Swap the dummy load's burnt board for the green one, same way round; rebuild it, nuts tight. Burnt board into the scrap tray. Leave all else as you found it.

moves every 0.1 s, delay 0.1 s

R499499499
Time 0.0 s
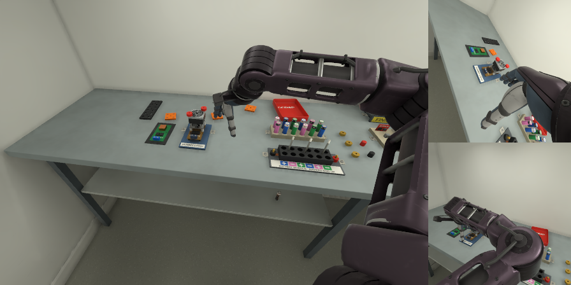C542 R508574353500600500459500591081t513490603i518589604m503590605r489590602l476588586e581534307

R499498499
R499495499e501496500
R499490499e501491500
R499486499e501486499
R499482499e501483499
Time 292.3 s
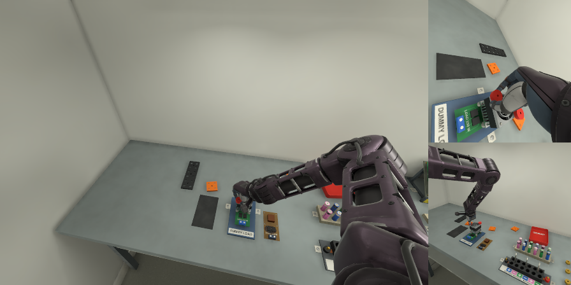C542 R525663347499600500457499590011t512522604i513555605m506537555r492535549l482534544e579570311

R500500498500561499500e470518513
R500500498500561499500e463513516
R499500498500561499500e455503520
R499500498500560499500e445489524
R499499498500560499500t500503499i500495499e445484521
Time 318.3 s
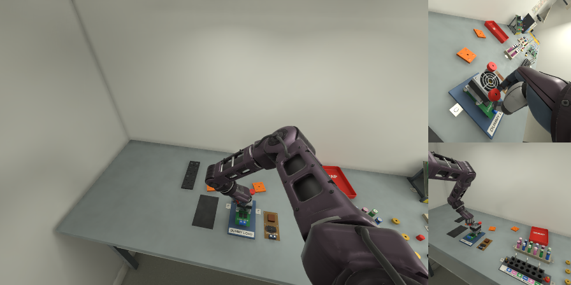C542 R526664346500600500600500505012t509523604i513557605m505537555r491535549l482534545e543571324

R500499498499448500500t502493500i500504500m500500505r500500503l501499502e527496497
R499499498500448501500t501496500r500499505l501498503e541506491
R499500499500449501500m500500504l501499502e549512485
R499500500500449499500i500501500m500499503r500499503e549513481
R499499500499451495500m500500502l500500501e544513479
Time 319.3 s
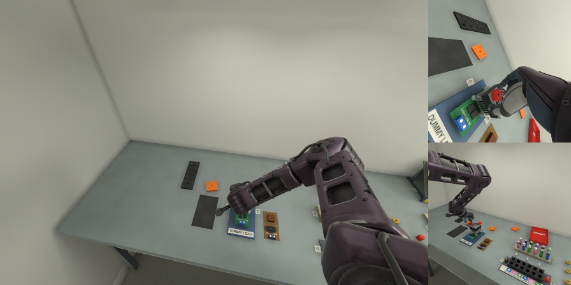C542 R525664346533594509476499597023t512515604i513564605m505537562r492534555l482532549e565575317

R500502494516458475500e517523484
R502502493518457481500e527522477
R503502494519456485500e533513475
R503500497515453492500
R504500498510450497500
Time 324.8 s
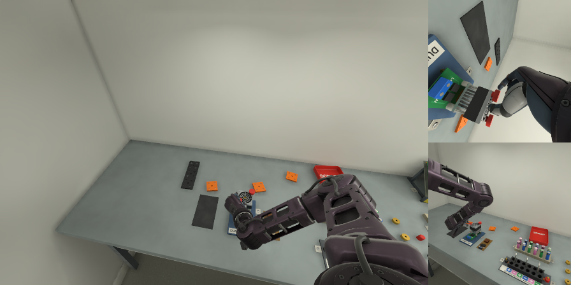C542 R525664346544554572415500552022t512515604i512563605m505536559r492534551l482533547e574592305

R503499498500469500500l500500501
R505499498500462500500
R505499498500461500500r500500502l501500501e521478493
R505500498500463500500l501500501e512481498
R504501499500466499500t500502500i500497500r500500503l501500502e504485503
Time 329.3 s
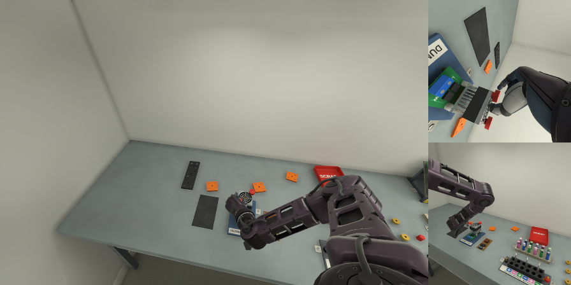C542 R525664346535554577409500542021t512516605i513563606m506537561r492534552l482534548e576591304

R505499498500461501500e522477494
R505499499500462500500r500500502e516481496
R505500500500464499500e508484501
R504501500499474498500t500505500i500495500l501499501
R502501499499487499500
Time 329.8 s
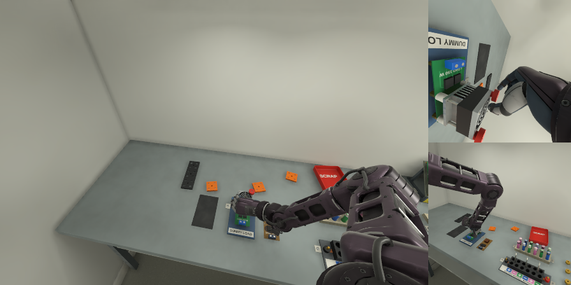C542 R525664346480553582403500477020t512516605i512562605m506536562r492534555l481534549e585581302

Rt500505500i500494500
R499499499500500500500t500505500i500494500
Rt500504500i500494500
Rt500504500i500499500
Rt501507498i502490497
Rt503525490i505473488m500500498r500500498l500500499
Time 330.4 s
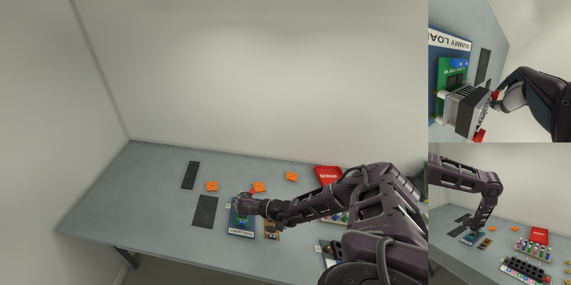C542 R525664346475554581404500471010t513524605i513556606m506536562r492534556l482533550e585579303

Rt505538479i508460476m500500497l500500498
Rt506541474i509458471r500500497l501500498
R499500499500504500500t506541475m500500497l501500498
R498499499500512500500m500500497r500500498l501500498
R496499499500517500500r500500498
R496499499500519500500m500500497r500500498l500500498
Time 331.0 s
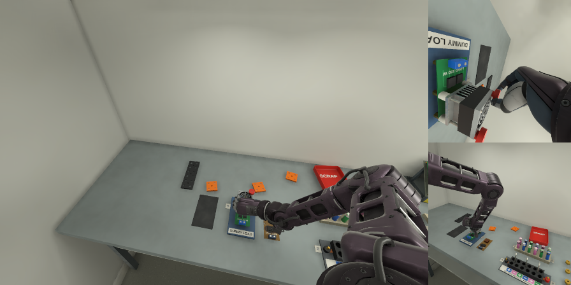C542 R525664346484554583402499482007t512526604i513555605m506537558r492534552l483533547e585580302

R496499499501520500500
R496499499501520499500i509458473m500500497r500500498l500500498
R496499499500520499500
R497499500500519500500
R497499500500519500500t508541474m500501499r500501498l500501499e486509506
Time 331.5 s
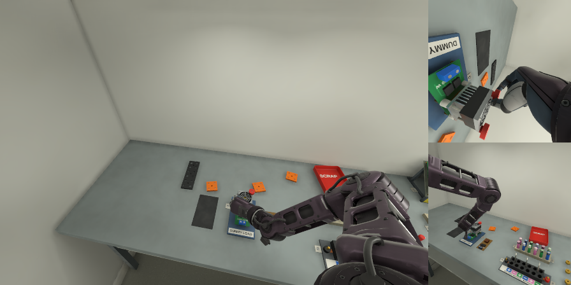C542 R525664346514554583401500517008t511526604i513555604m506537554r492534550l482533544e583585302

R497499500500520499500
R497499500500520499500
R497499500500520500500
R497499500500516500500
Rt509540474i509458474m500500499r499501499l500501499
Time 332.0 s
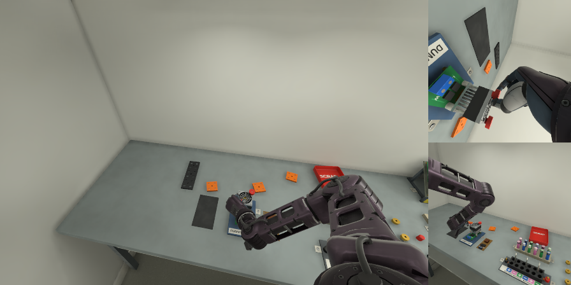C542 R525664346541555573413500549008t511526604i513555604m506538553r492535548l482534544e576591304

hold
hold
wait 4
Rt505523491i504476491
Rt499500500i500499500
Rt500498500i500502500
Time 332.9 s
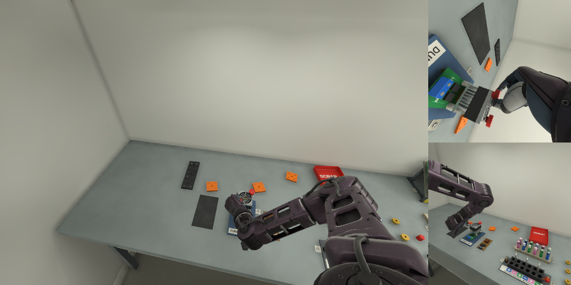C542 R525664346543554572414500552009t511525604i513555604m506538552r491535547l482535543e574592304

Rt500497499i500505500
R500499499t501491499i500509500m500499502r500500501l500500501
Ri500510501m500499506r501498503l501498502
Rt501494501i500505501m500499507r500499505l500498504
Rt501499501i500499501m499500507r500499503l500499503
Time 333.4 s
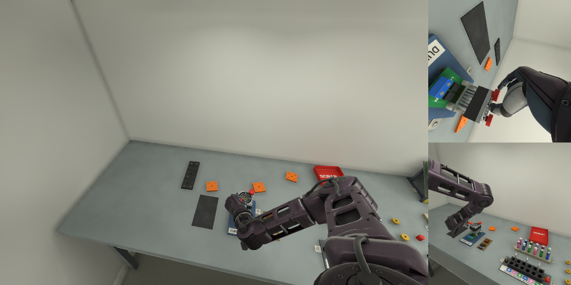C542 R525664346544554572415500552023t512516604i513565605m506536556r492534549l482534544e574592304

R500500499501492500500i500496500r500500502l500500502
R501499499501477500500t501502500m500500503r500500502l500501503
R504499498500466500500
R505499497500461500500m500500501e525476493
R505499498500462500500r500500502e518479496
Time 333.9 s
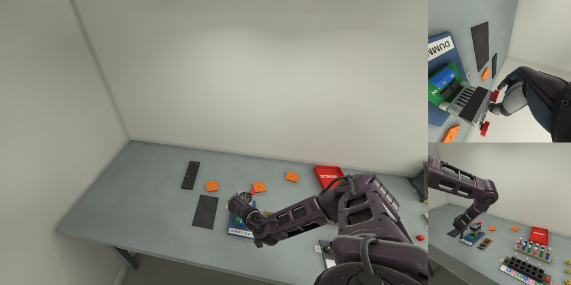C542 R525664346516554583402499520020t513516604i513562605m505536562r492534553l481534549e581587302

R504500499500464500500e510483500
R504501500499470499500t500505500i500495500r500500502l501499501e503488503
R503501500499482498500e499493504
Ri500495500
Rt500504500i500495500
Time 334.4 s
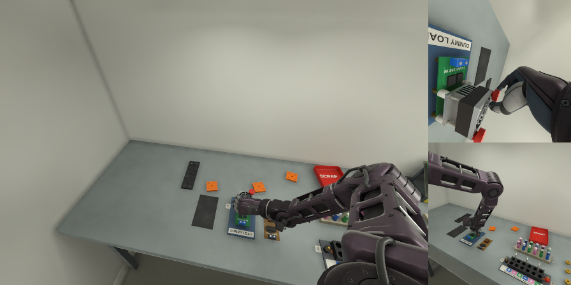C542 R525664346476554581404500471015t513520604i513558605m505536562r492534555l482533550e585579302

R499499499t500504500i500495500
Rt500504500i500499500
Rt500503499i500495499
Rt502521493i504478492m500500499r500500498l500500499
Rt504535482i507463480m500500497l500500498
R499500499t506542475i509458472r500500497
R499500499500502500500m500500497l501500498
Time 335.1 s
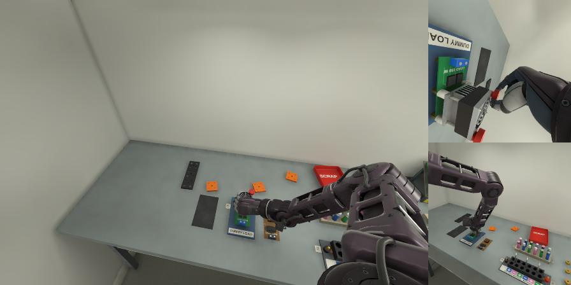C542 R525664346476554581404500471009t513524604i515555605m505536561r492534554l482533549e585579303

R498499499500510500500t507542474m500500497r500500498l501500498
R497499499500516500500r500500498
R496499499500519500500m500500497r500500498l500500498
R496499499501520500500
R497499500501520500500i508460475m500500497r500500498l500500498
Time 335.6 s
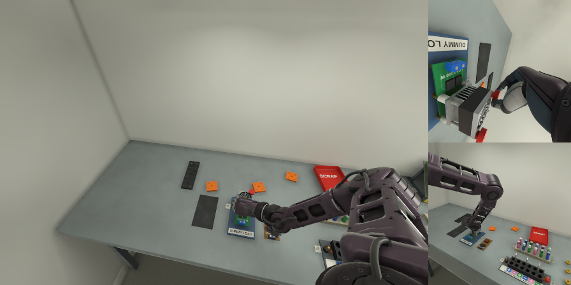C542 R525664346491554583401500490009t511524604i513554604m505536557r492534551l483533546e585582301

R496499503500519500500
R496499504500520500500
R497499504501520500500t508540475m500501499r500501498l500501499e486510507
R497499504501520499500
R498499505501520499500
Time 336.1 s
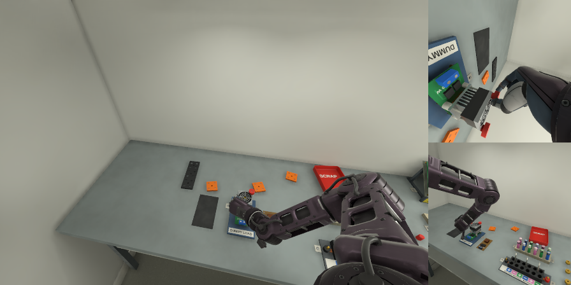C541 R525664345520555581403500524006t511526604i514553604m505537554r492534549l482533544e581587303

R498499506501521500500t509541474i507462476m500501499r500501499l500501499
R499500508501518500500t505532480i507463477
R501500508501511500500
hold
R503500508501502500500t502529483i506466480m500500501r499501500
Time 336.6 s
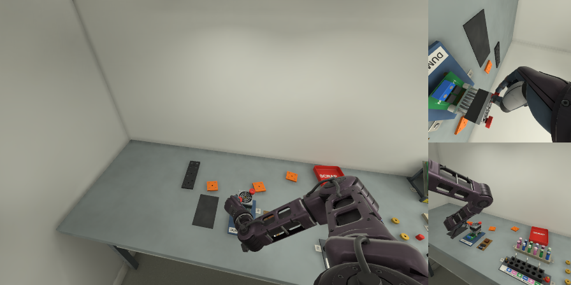C541 R524664345543555572414500551001t516532602i514552604m505538552r492535547l482535543e575592305

hold
Rt502531481i506465478
Rt502530483i506466479
Rt500519491i503478489m500500502r500500501l501499502
Rt498498500i500498499m500499505r500499503l500499503
Rt496486502i498510501m500499507r500499505l501498506
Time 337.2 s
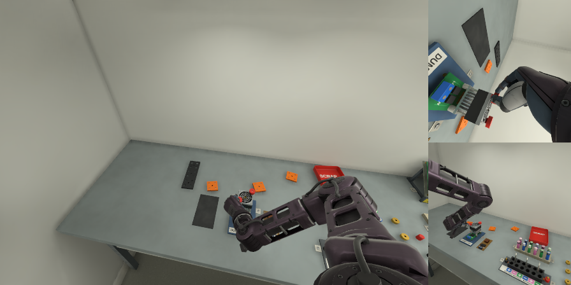C541 R524664345544555571415500552001t516531602i515551604m505538554r491536548l482534544e575592305

Rt496484502i498512501m500500505
R504500506t496484502i498512501m500501503l500499503
Rt498492501m500500502r500500502
Rt500499500i500501500m500499502l500500501
R498499498501495500500m500499502r500500502
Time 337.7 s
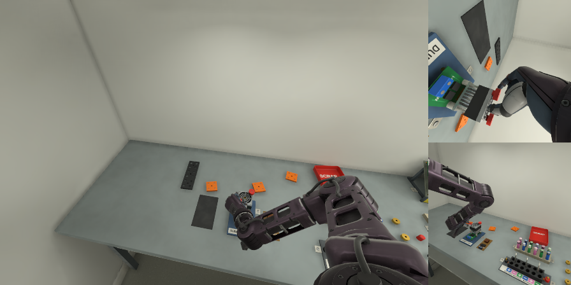C542 R525664346544554571415500553025t512513605i513564605m505537561r491535553l482533549e574592304

R500499499501481500500t501503500i500498500
R503499499500468500500
R505499498500463500500t500501500r500499501e525476493
R505499498500462500500e520478494
R504500499500463500500e512482498
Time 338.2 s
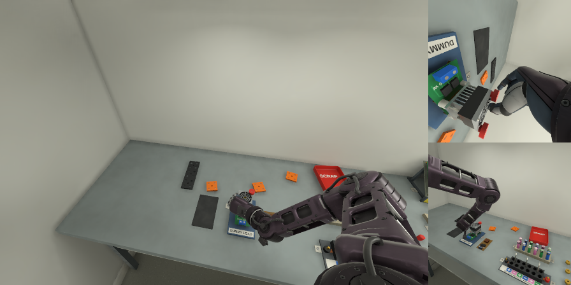C542 R525663346508553584400499510021t513517605i513563605m505537562r491534555l482533550e582585302

R504501499499467499500t500504500i500496500e504486503
R503501499499478499500
Rt500504500i500496500
Rt500504500i500496500
Rt500504500i500496500
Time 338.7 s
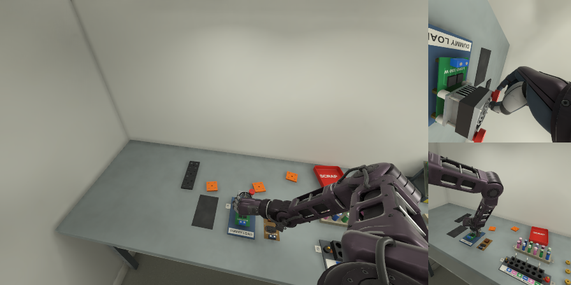C542 R525664346475554580404500471015t513520604i513559605m505537562r491534555l482533550e585579302

Rt500504500i500496500
Rt500502500i500495500
Rt501515496i502485496m500500499r500500499
Rt503531486i505470486m500500497r500500498l501500498
Rt506543474i509460473
R499500500500501500500m500500497r500500497
R499500499500507500500t507543473i508460473m500500497l501500498
R497499499500515500500t507542474r500500498
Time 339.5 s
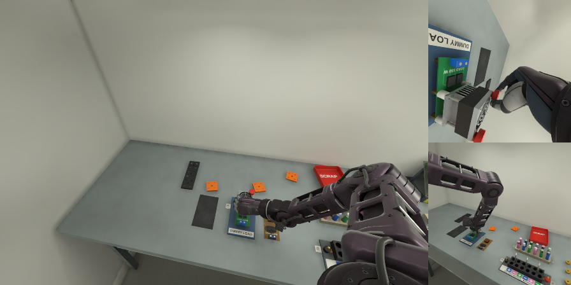C542 R525664346476554581404500471008t512525604i513554605m505537559r491534553l482533548e585579302

R496499499500519500500m500500497r500500498l500500498
R496499499500519500500
R496499499501519499500t509542473m500500497r500500498l500500498
R496499502501520499500
R496500503500520500500t507540474m500500498r500501498l500501498
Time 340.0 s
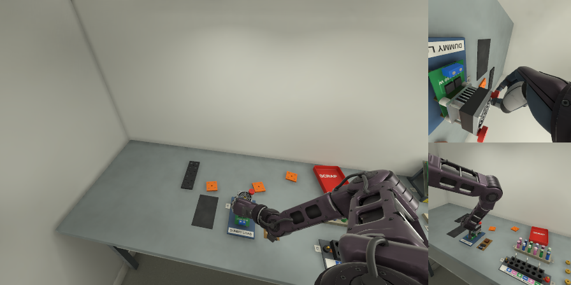C541 R525664345501554584400500502006t512527604i514554604m505537555r492533551l482533546e585583301

R496500504500520500500
R497500504501520500500i508461475m500501499r500501498e485510507
R498499505501520499500t509541474i507462477m500501499l500501499
R498499505500520499500
R498499505500520500500
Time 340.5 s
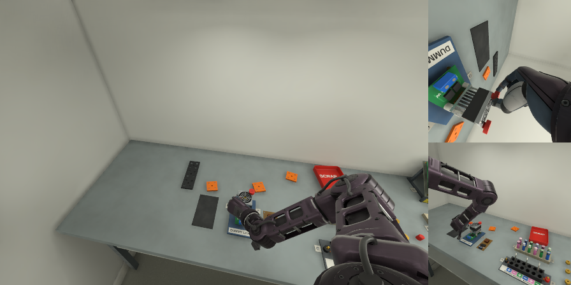C541 R525664345530554578407500536007t510526604i514553603m505537553r492534548l482534543e579589304

R500500506501514500500
Rt505533480i507463477r500501499l500501500
Rt506534478i508462476
hold
Rt505530483i506468482r500501500
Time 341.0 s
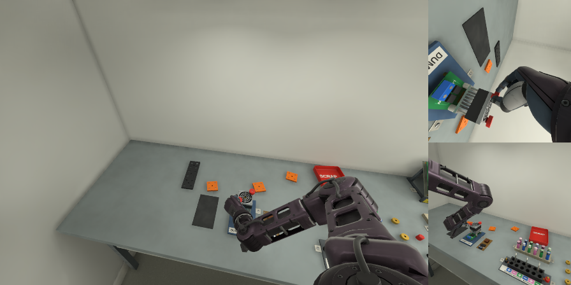C541 R524664345543555571414500552002t514530603i514552604m505538553r492536547l481535543e575592305

Rt502512495i502486495r499500500
Rt500499500i500501500r500499500
Rt500497500i500503500r500499500
Rt500496500i500506501
Rt499487500i499511501m500499504r500499502l501498502
Rt498485501i499513501m500499506r500499505l500499502
Rt498486501i499511500m500499507l500498504
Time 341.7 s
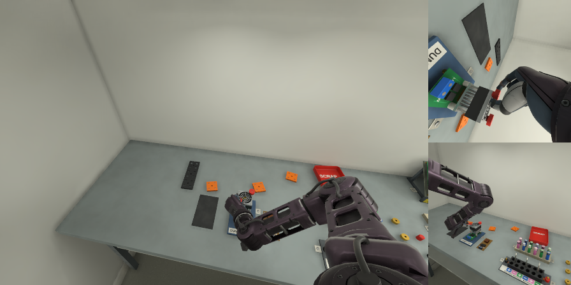C542 R525664346544554571415500553016t514521603i514562605m505537555r492534548l482534544e574592304

Rt499496501i499501500m500500505
Ri499496500m500500504r500500502l501498503
Rt500503500i500495500r500500502l501499502
Rl501500502
Rr500500502
R499498500l500500501
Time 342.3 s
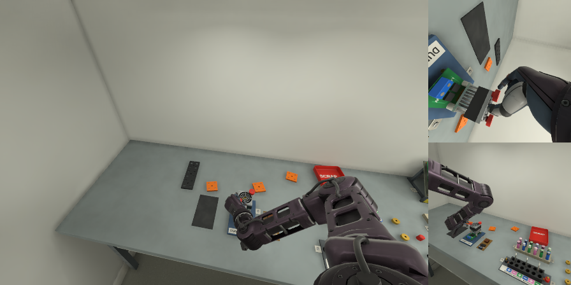C542 R525664346544554571415500553024t513514604i513564605m505536562r492534554l482532548e574592304

R501490500500498500500r500500502l500500501
R504482502501494500500r500500501
R515484509501482500500
R526491515501468500500
R529497514500466500500
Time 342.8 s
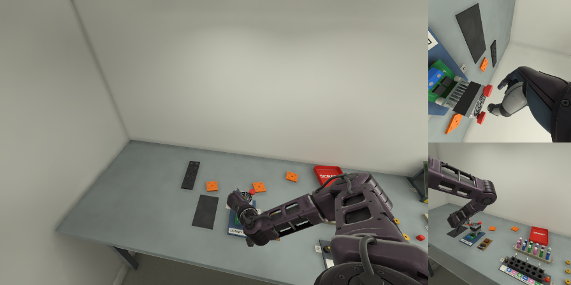C542 R527659348535554577409499542023t513515604i513564605m505537562r492534555l482533550e581586303

R526500511499471499500e520478490
R521501511500475499500e509485497
R517506509500480499500
R512514505499487499500
R505516502499493500500
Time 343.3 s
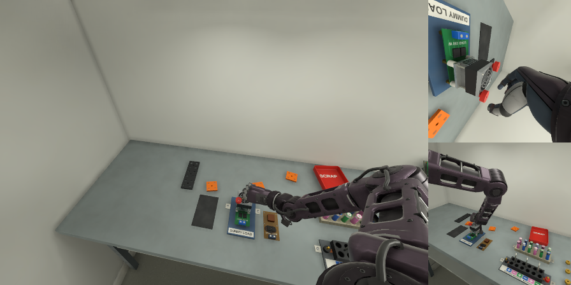C542 R538659355494553584400500492023t513515604i513564605m505537562r492534555l482533550e590576299

R500510500
R499504499500499500500
R499501499
hold
hold
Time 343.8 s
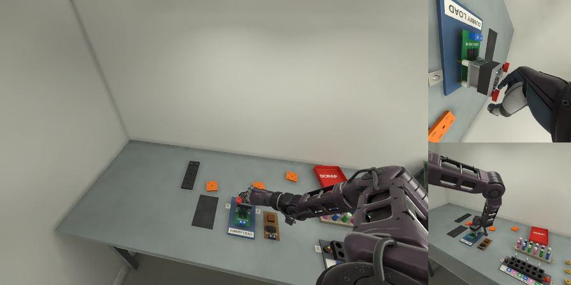C542 R540664356488554583401500485023t513515604i513564605m505537562r492534555l482533550e588579300

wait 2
Rt500504500i500496500
hold
Rt500504500i500496500
Rt500503500i500496500
Rt500503500i500496500
Rt500503500i500496500
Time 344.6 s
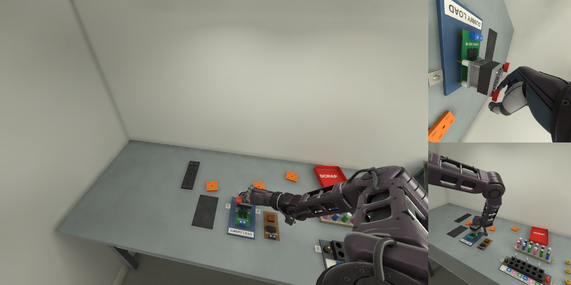C542 R540664356488554583401500485017t513519604i513560605m505537562r492534555l482533550e588579300

Rt500503500i500496500
Rt500503500i500501500
Rt500503500
Rt500504499i501494499
Rt501522492i503476491m500500498r500500498l500501499
Rt504536482i506462480m500500497l501500498
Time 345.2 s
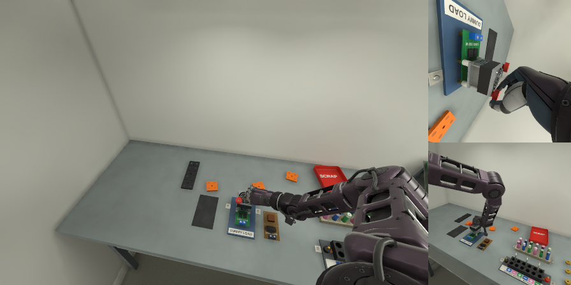C542 R540664356488554583401500485011t513523604i513558605m505537562r492534555l482533550e588579300

R498500499500504500500t506540476i509460474r500500497
R497499499500511500500t506541475i509460474m500500497l501500498
R497499499500517500500m500500497r500500498l500500498
R496499499500519500500r500500498l500500498
R496499500500519500500m500500497r500500498l500500498
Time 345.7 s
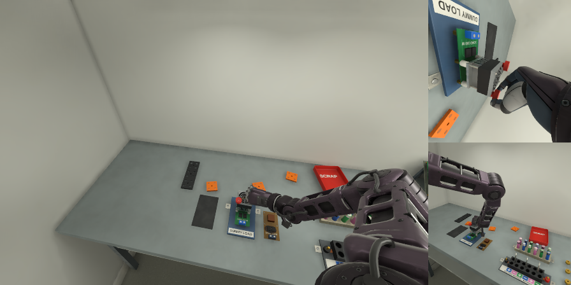C542 R540664356499554584400500499008t512525604i513555604m506537558r492534552l483533547e588580299

R496500500500519500500
R496499500500519500500t507540475m500500498r500500498l500501498
R496499500500520500500m500500498r500500498
R496500500500520499500
R496500500500520499500e486509508
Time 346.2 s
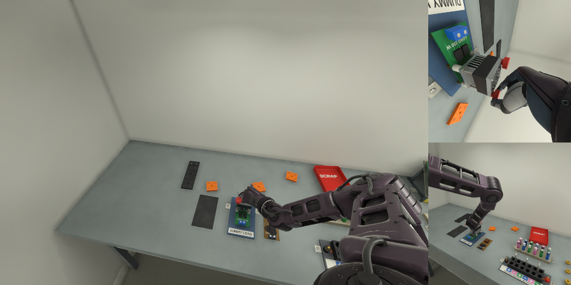C542 R539664356528555579406499533008t512526604i513555604m506537555r492533549l482534544e586584300

R496499500500520500500t508540475m500501499r500501499l500501499e484509509
R496499501501520500500
R497500501501516500500
R498500500500509500500
Rr499501499
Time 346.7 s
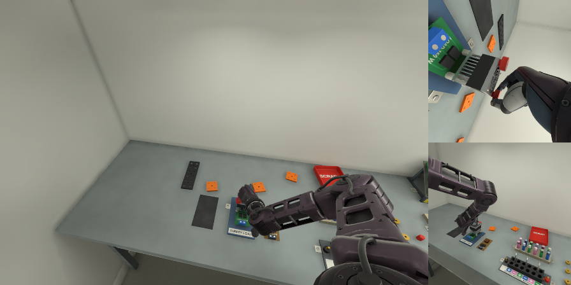C542 R539664356553554566422500563008t512525604i513555604m506538553r492534548l482535543e579589303

hold
hold
Rt504525490i504475490
Rt500502500i500497500r501500500
Rt500498500i500502500
Rt500497500i499504500
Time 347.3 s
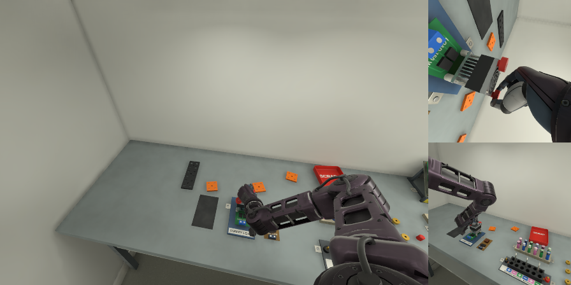C542 R539664356554554564424500565011t512524604i513555605m506538553r492535547l482535543e578589303

Rt501492499i500507500m500500502r500500501l500500501
Rt501492499i500509500m500500505r499499503
Rt501494500i500505500m500498506l500498504
Rt501498500i500500501m500499506r500499506l500499503
R500499499500493500500t501501501m500500505l501498503
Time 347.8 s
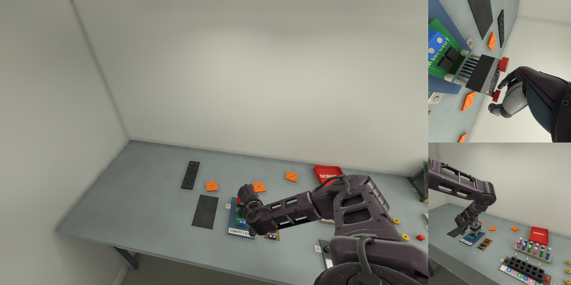C542 R539664356554554564424500565023t512515604i513564605m506536558r491534550l482534545e578589303

R501498499501478500500i500498500l501499502
R503498498501466500500t500501501r500500502l501499502
R505499497501462500500
R505500497500462500500l500500501e516484493
R504500498500464499500l500500501e508486499
